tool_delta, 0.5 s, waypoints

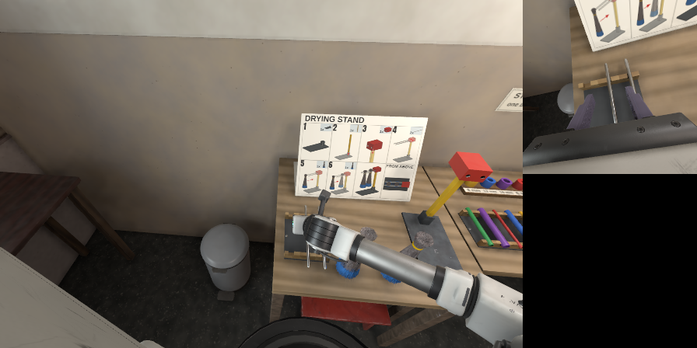R 147 621 406, 5 77 64, 100 0 -8, 56. Base. Camera 685, 0 71 70, 100 0 0

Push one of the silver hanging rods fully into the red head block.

R475499529500500500484 B500500500
